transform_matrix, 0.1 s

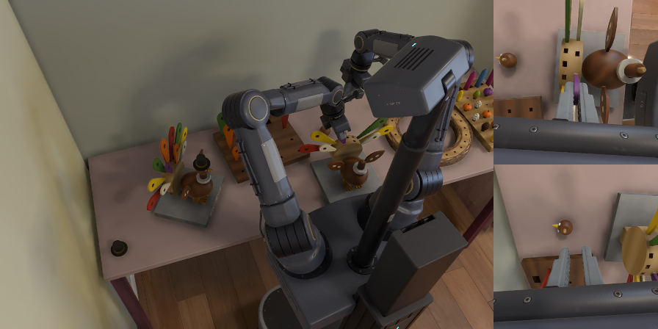R 481 -257 212, 1 14 -99, -100 1 -1, 16. L 340 -142 212, -5 -35 -94, -99 16 0, 6. Base. Camera -413 538 1318, 55 -25 -79, -42 -91 0
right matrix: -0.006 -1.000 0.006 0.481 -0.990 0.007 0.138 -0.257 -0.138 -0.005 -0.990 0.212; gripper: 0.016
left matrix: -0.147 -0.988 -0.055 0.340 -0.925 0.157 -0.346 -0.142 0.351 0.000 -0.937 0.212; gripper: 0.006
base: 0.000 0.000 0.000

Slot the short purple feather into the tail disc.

left matrix: -0.147 -0.988 -0.054 0.339 -0.926 0.156 -0.342 -0.144 0.347 0.000 -0.938 0.202; gripper: 0.000
